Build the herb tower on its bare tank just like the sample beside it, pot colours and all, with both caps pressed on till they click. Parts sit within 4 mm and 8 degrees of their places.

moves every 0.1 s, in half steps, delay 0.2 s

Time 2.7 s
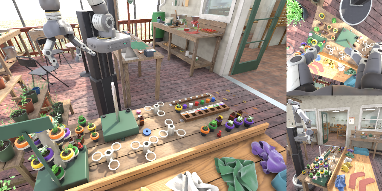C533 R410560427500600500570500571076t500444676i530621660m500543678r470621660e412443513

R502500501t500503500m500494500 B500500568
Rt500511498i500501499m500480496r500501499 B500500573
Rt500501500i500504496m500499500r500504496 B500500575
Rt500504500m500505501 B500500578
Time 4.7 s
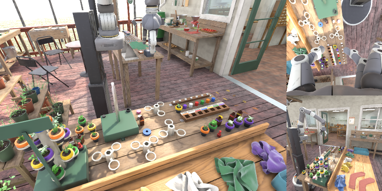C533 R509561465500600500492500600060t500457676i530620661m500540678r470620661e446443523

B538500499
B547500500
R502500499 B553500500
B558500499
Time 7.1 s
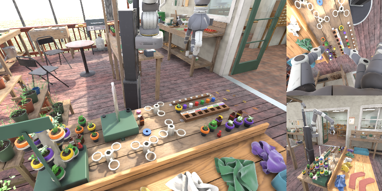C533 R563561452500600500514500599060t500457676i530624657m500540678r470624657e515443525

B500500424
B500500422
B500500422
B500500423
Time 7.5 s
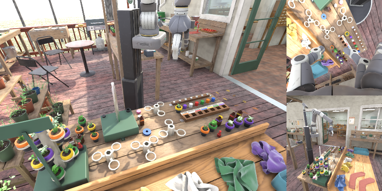C533 R536561440500600500536500593060t500457676i530624657m500540678r470624657e507443521

B500500424
B500500427
B500500431
B500500437
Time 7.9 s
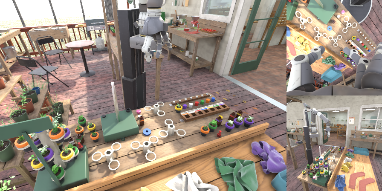C533 R507561433500600500558500582060t500457676i530624657m500540678r470624657e497443519

B500500443
B500500451
B500500459
R502500501 B500500467
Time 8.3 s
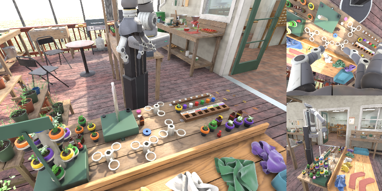C533 R482561433500600500572500569060t500457676i530624657m500540678r470624657e489443519

B500500476
B500500486
R504498501 B500500495
hold
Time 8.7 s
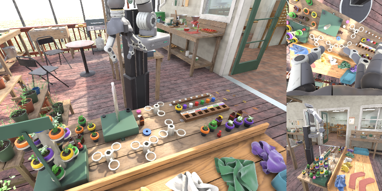C533 R471561435500600500578500562060t500457676i530624657m500540678r470624657e485443520

hold
hold
R500498500t500501500m500499500
R506488500498506500500t500503500m500496500
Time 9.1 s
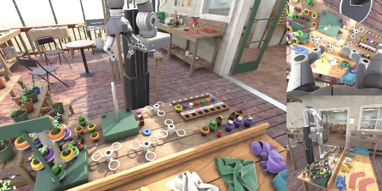C533 R471560435500600500578500562060t500457676i530624657m500540678r470624657e485443520

R515482498497516497500t500512498i500496504m500482496r500496504
R528500495495532497500t500503499i500500501m500495499r500500501
R539528491493544496500t500514497i500495504m500481495r500495504
R548552489491554496500t500498501i500502498m500507502r500502498
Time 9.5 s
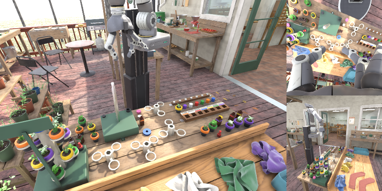C533 R473558435501600498584500555045t500463675i530623658m500531676r470623658e486443522

R552564488488558497500
R552564490488556497500i500503497r500503497
R549560492490552499500i500505496r500505496
R546560491490550499500i500505496r500505496
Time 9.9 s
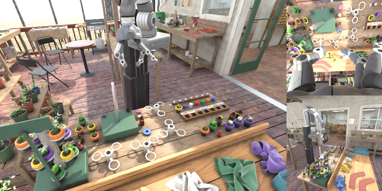C533 R484570432501600491599500516046t500464675i530621660m500533678r470621660e488443519

R546558491489548501500i500505496r500505496
R543554492489544501500r500503497
R541554492489544501500
R539552493491542504500i500501499r500501499
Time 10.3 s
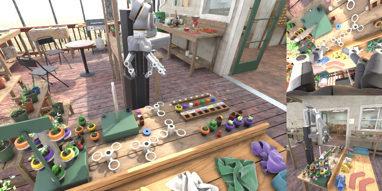C533 R494583430496599484597500477050t500463676i530625657m500536678r470625657e492445512

R539550491493540504500r500503497
R539548491493540504500
R537548491492540506500
R539550491492540506500
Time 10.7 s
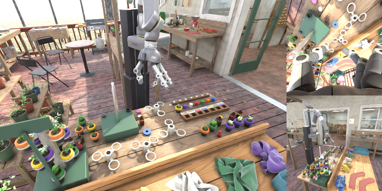C533 R503595428488597481585500447050t500462676i530623658m500536678r470622659e502448503

R542552490494542507500
R542554490494544507500
R550566488493554511500
R560580484493564513500e608586447
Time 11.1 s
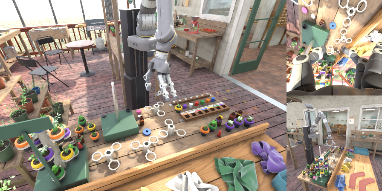C533 R511607426477596482563500422050t500462676i530623658m500536678r470622659e519456493

R566588482495568513500
R566590482497568514500
R564588483499566514500e565618446
R560586484499564512500
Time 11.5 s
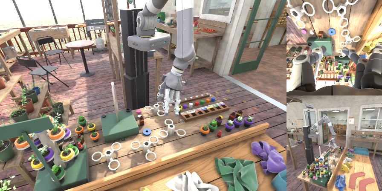C533 R524624423462592494518501402050t500462676i530623658m500536678r470622659e541474482

R551586486499558510500
R547588487502550509500
R533578490502536507500
R518564492500520502500
